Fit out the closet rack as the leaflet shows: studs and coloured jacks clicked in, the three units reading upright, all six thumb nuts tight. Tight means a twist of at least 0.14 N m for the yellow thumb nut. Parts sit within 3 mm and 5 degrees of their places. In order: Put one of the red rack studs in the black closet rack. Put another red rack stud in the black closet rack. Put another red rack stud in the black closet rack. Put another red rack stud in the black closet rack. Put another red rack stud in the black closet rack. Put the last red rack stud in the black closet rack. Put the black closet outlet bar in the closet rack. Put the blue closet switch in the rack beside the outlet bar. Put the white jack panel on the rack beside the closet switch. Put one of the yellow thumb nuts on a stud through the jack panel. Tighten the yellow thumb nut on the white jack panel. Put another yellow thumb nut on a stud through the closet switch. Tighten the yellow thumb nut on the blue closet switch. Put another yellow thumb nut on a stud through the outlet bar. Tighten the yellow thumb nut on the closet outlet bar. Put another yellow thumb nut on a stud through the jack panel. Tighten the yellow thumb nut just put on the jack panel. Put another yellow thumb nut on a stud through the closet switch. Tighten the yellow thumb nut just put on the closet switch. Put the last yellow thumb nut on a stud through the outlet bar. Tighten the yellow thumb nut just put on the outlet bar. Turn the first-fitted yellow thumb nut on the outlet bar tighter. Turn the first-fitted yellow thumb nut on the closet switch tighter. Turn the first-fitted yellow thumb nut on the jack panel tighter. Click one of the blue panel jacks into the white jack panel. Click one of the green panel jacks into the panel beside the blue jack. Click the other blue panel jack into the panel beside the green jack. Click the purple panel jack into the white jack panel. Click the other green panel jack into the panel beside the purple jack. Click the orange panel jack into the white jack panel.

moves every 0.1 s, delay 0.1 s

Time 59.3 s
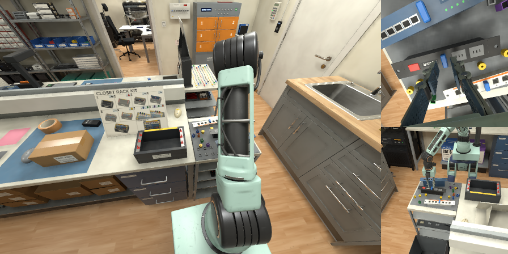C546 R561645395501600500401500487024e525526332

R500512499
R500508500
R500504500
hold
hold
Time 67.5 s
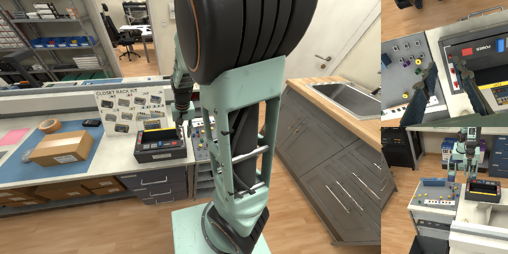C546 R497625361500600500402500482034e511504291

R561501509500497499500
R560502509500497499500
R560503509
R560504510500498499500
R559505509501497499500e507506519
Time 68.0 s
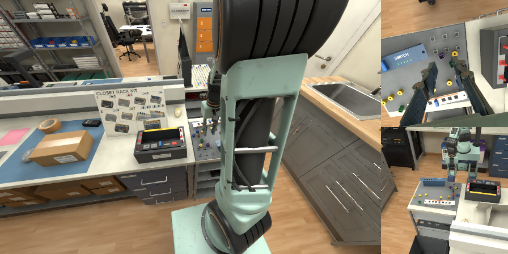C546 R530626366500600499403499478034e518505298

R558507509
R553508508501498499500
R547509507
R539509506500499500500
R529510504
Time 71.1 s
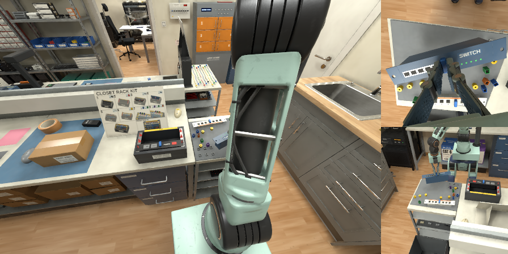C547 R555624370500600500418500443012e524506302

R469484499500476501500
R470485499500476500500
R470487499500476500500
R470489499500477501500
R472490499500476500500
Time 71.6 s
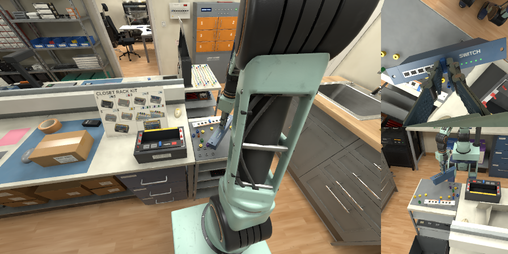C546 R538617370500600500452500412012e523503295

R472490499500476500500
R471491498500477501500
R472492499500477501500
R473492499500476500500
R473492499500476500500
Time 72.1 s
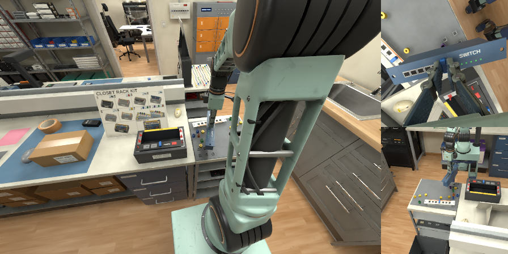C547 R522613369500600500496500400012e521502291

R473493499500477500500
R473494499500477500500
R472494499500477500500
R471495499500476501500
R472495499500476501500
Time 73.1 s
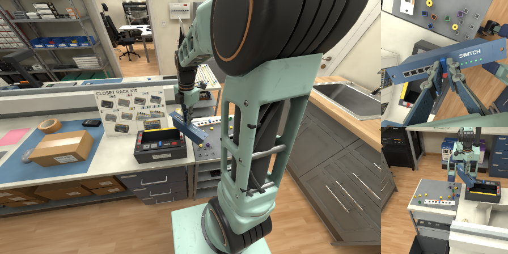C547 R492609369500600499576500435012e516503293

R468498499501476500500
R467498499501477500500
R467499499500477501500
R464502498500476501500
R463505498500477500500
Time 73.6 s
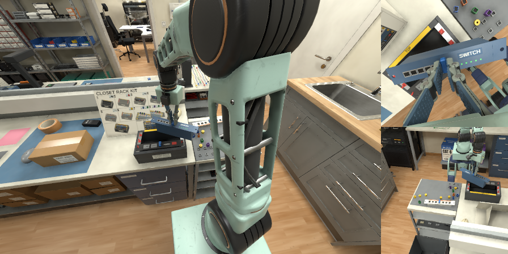C547 R474609368500600499597500476012e511505297

R462507498500477500500
R467514499500480501500
R475520499500484501500
R487526499500492501500
R496529499
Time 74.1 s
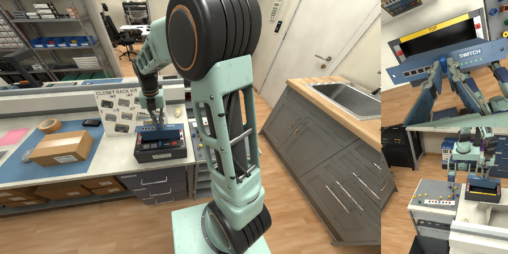C547 R457617367500600499599500512012e504510305

R501526500
R501520500500500500500
R501513500
R500507499
hold
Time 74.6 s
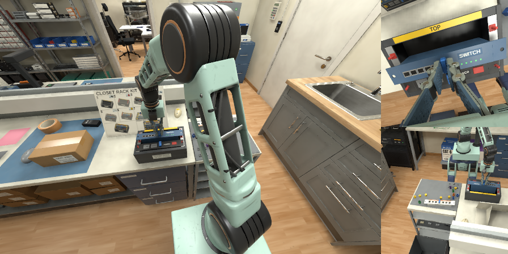C547 R457630367500600499599500513012e502513309

R500499500
hold
R501498500
hold
hold
R500498499
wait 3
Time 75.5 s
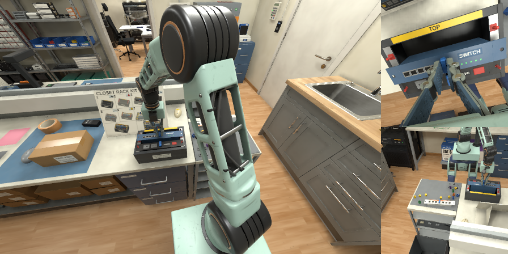C547 R457630367500600499599500513012e502513308

R500498499500499500500
R500498498
R500499498
R500500498500499499500
R500502498
R500503499
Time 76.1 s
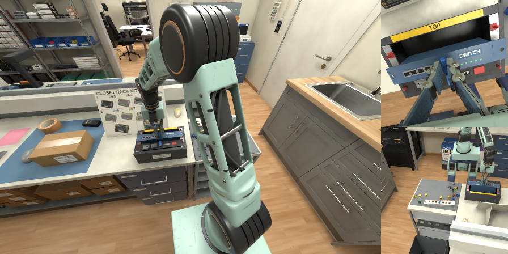C547 R457631366501600499599499514012e501513308

R501503499
R501503500
R500504500e496501500
R500504500
R500504499
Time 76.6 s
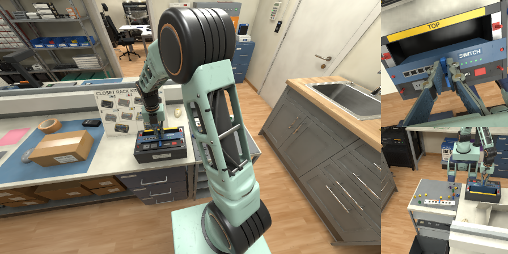C547 R457634366501600499599500514012e500514309

R500503499
R500503500
R500503500
hold
hold
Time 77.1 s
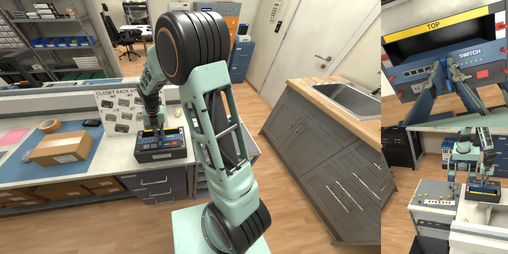C547 R457636366501600499599500514012e499514310

hold
hold
R500501500500500500512
hold
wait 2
R500496499
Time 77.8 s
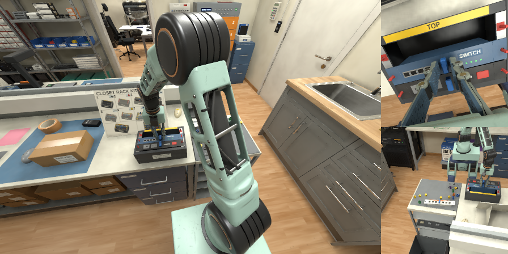C546 R457636366500600499599500514024e499514310

R501488500
R505482503500502500510
R514482509500507500500
R524487517500516500500
R534493524500527500500
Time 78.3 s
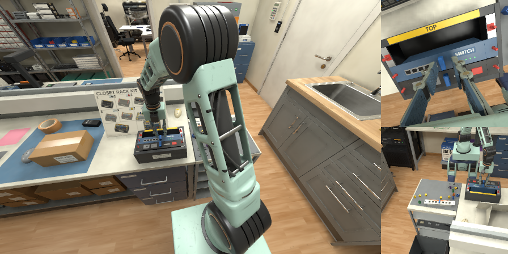C546 R461629369500600499600500507034e503512308

R538498527500535500500
R537501526499538500500
R533502524499538500500
R532503523500538500500e499505508
R531504521501538500500
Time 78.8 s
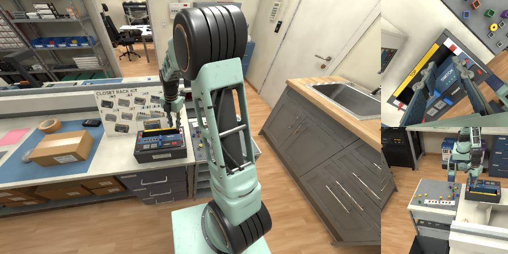C547 R480629382499600498582499443034e505514313

R529505520500537499500
R529505520500537499500
R528505520500537500500
R528505519500538500500
R528506519500537499500
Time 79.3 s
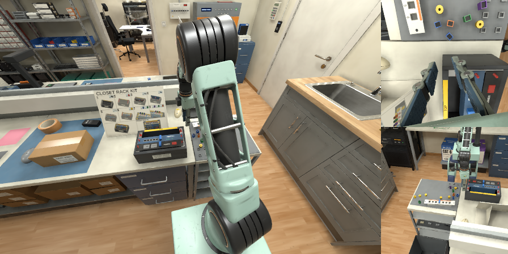C546 R496631394499600498525499403034e506518320

R527506519500537499500
R527507520501538499500e496512514
R528507520501537500500e496514515
R529508520500538500500
R531509521500538499500
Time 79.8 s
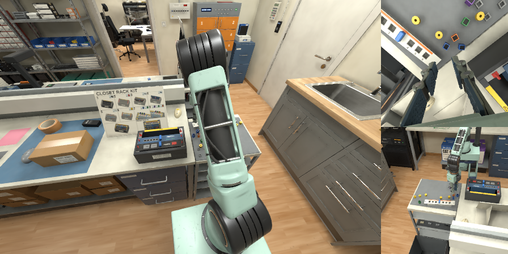C546 R511635404499600499455499411034e505526328

R532511522501537499500
R532512522501536500500
R533513523501535500500
R529515521500530499500
R524516517500523499500
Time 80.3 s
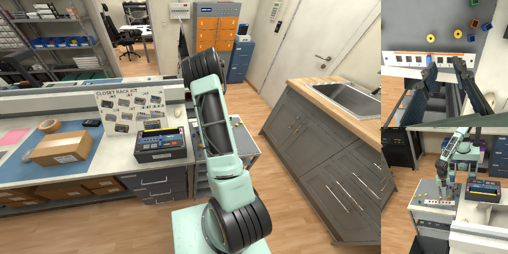C546 R529641416500600499408499460034e508538340

R515514510501514500500
R507511505
R502507502
hold
hold
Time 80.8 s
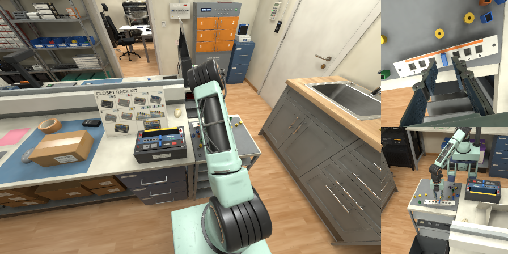C546 R534647420500600500403500477034e510543343

hold
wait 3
R500501500500501500500
hold
hold
hold
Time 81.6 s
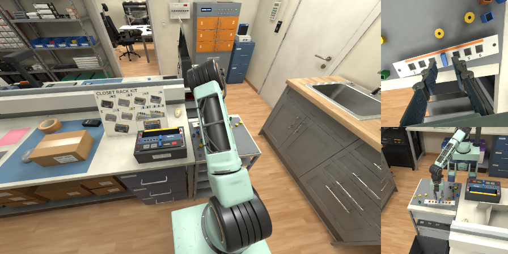C546 R534648420500600500403500477034e510543343

R500506499500499500490
R499513498
R500515498
R500514499
R500510500500500499500
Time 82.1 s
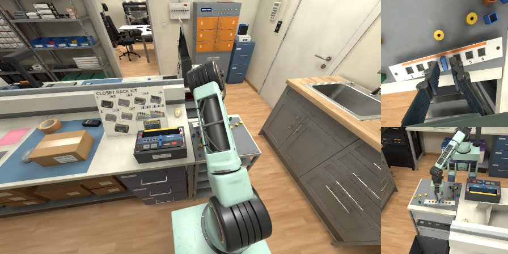C546 R534653420500600500403500476024e510545345

R499506501500500499476
R499502500500500500500
R500501500
hold
hold
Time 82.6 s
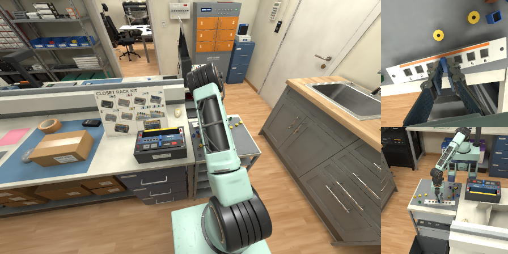C546 R534655420501600500403500476012e510546345

hold
R500499500
R500493499
R499484499500499500500e496494496
R494473497500491500500
R488465495500483500500
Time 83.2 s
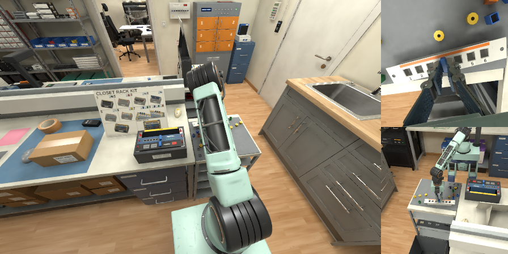C547 R533650419500600500403500474011e509543343

R483466491500478500500
R480472489499476500500
R479478488499475500500
R479482488499475500500
R478484488500475500500
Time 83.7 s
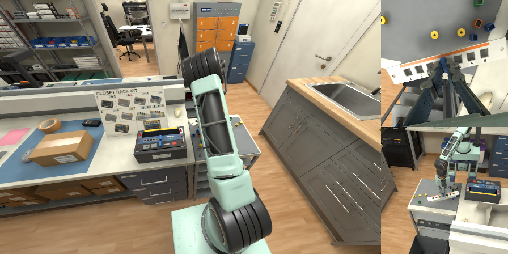C547 R524635414500600500424500436011e507531334

R478486489500476500500
R478487489500476500500
R479488489499475500500
R479489489499475500500e495491489
R480491489500476500500
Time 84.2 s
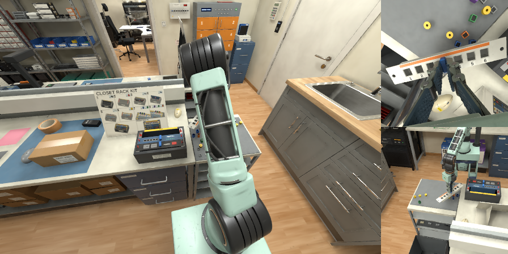C546 R512628408501600500461500408011e505524327

R479492489500476500500
R480492489499475500500
R480492489499475500500
R479493489500476500500
R479493489500476500500
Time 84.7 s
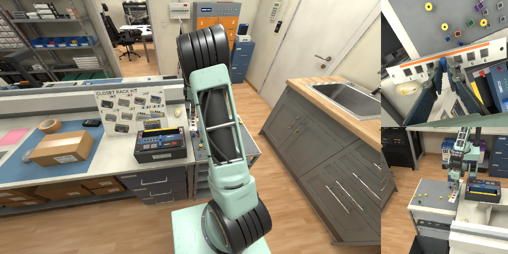C547 R500624402501600500507500400011e505519321

R479493489500475500500
R479494489499476501500
R479495489499476501500
R479496489500476500500
R479496488500475500500
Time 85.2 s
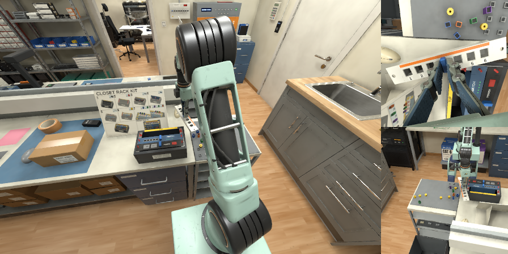C547 R489621396500600499552499414011e505517316

R478496487500475500500
R478496488500476500500
R476497488500475500500
R476498487499475501500e495499495
R475499486499476501500
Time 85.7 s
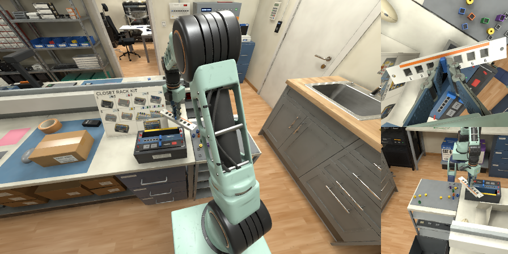C546 R477620389501600500585499447011e504515313

R474500486500476500500
R473501486500475500500
R473504485500476501500
R472508485500477501500
R474511485500478500500
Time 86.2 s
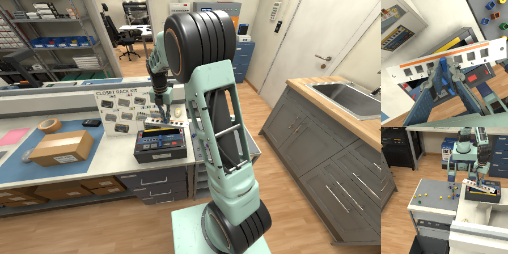C547 R462621382500600500600500491011e501515312

R480515489500483500500
R489517494500489501500
R496514498
R500509499
R500503500500500500500
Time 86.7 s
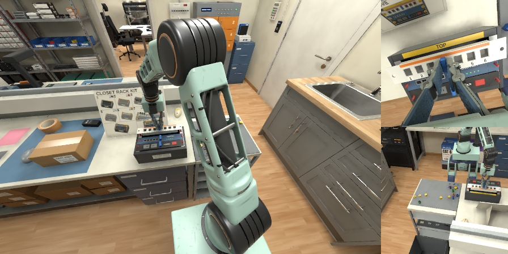C547 R455629377499600499599501514011e499517314

R500500500
hold
hold
R500501500
R500503499
R501505499499500499500
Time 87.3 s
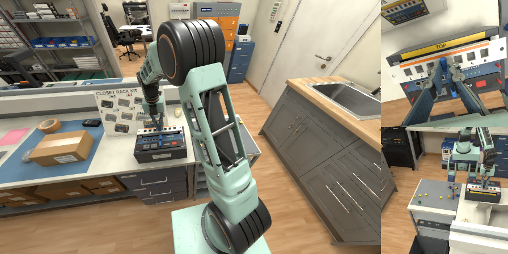C546 R455630377500600499599501514011e498517314

R501505499
R500505500
R500504500
R500505500
R500505500
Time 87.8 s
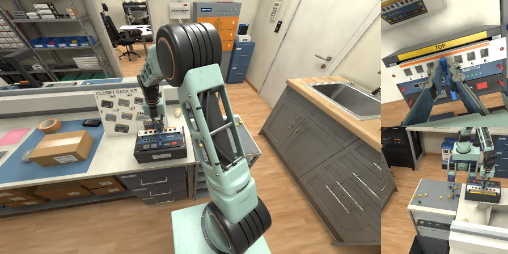C546 R455632377500600499599500514011e498518315

R500505500
R500505500
R500505500
R500504500
R500503500
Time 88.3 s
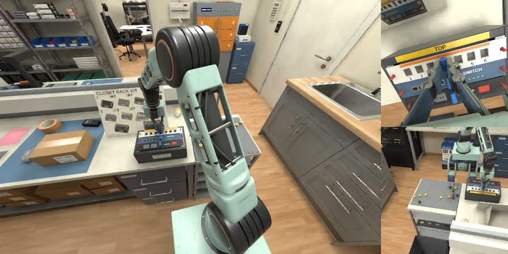C547 R455636377500600499599500514011e497519317

R500502500
hold
hold
R500500500500500500500
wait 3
R500500500500500500513
hold
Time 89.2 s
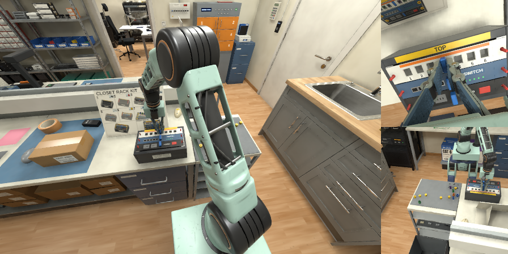C546 R455636377500600499599500514012e497519317

hold
hold
R500499500
R500492500
R502484500500500500512
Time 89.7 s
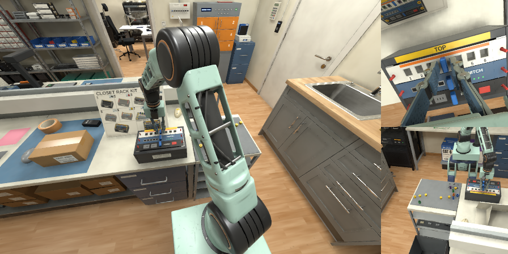C547 R455635377500600499599500514025e498519316

R509475499500502500500
R519470498500505500500
R537475495500509500500
R552486493500512500500
R559498492500515500500
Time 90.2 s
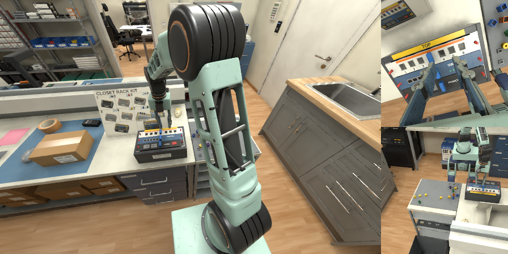C546 R470623375500600499600501501037e507511308

R561507492499517499500
R560515491499518499500
R558521492500519499500
R555528492500518499500
R548534493500516500500e505503509
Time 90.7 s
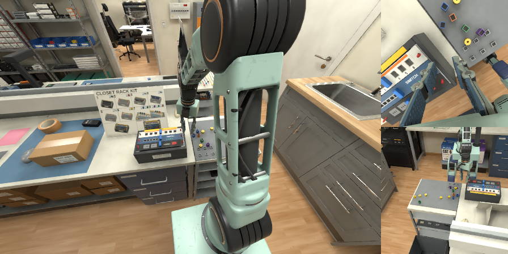C546 R502632371500600499595500468037e516507304

R536536495500513500500
R527536496500511499500
R516531498500508499500
R508526499501505499500
R503517500
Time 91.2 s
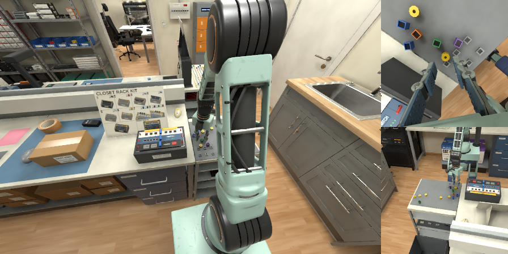C547 R515649369500600500587500451037e517512313

R501510500
R500505500500500500500
hold
hold
R500500500500500500494
